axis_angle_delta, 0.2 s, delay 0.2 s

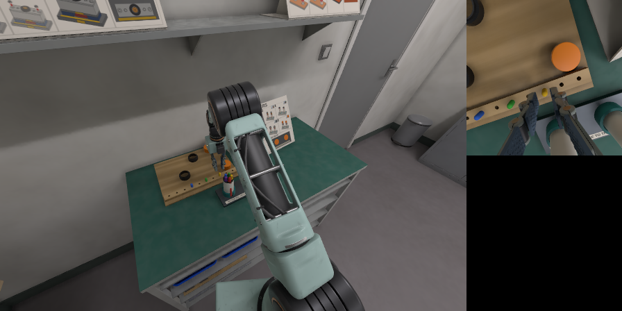R 608 158 87, 0 1 -100, 32 -95 -1, 24. Base. Camera 2 130 735, 72 -5 -69, -7 -100 0

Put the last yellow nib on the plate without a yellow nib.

position: 0.1 0.2 -0.8; rotation: 0.53 -0.62 -0.58 0.9
